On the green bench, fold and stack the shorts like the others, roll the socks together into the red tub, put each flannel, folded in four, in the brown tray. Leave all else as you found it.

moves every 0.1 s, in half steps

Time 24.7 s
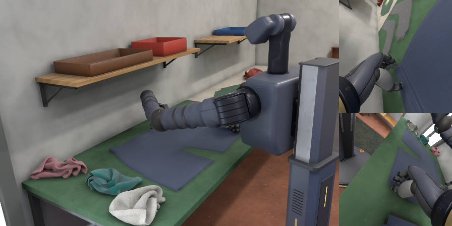C519 R579660632499600500438499422000t517544622i522558626m505558625r487552622l472553609e670620648 L472657660479597516452504412057t515490624i521417626m504417625r487417622l473414610e487615557

L500512492
L501508496
Rm500486494
hold
Rr500499500
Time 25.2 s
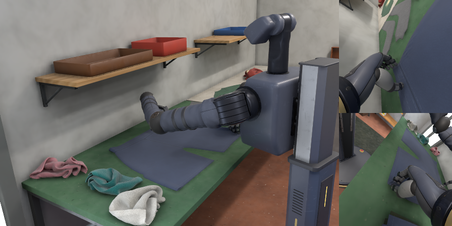C519 R579660632499600500438500422000t517544622i522558626m505558626r487552622l472553609e670620648 L472658659480596518452506413057t515490624i521417626m504417625r487417622l473414610e486617554

L498506500
Rr500498500 L500510502
L500514502
L500514500
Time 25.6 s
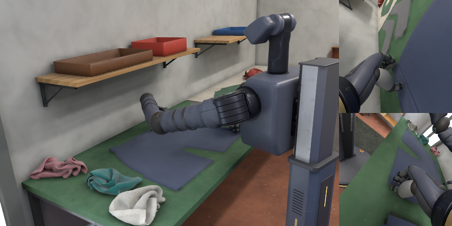C519 R579660632499600500438500422000t517544622i522558626m505558626r487552622l472553609e670620648 L472660659480596518452506413057t515490624i521417626m504417625r487417622l473414610e486618555

L500512500
hold
L500512500
Lt501499500
Lt502499500
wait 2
Lt502498500i500501500m500501500r500501500
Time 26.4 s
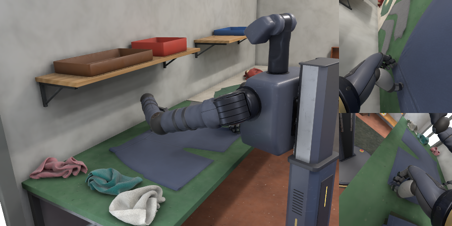C519 R579660632499600500438500422000t517544622i522558626m505558626r487551622l472553609e670620648 L472660659479596517452505413057t514490624i521417626m504417625r487417622l473414610e486618555

Lt502493500i500503500m500502500r500506500l500507500
Lt502482498i499509499m500505499
Lt503472495i499514498m500508498r500505500
Lt503476496m500508499r500504500l500503500
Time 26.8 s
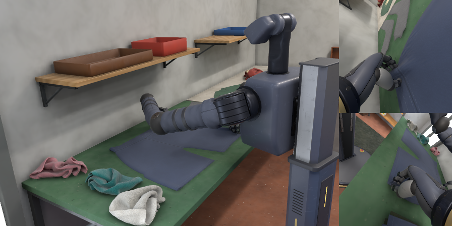C519 R579660632499600500438500422000t517544622i522558626m505558626r487551622l472553609e670620648 L472660659480596517452506413031t515472622i520427624m504424624r487423622l473421610e486618555

Lt502485497i500509499m500507499r500506500l500505500
Lt500497500m500505500r500508500l500508500
L498510500t500503502m500504501r500508500l500508500
Lt499506502i501501501r500506500
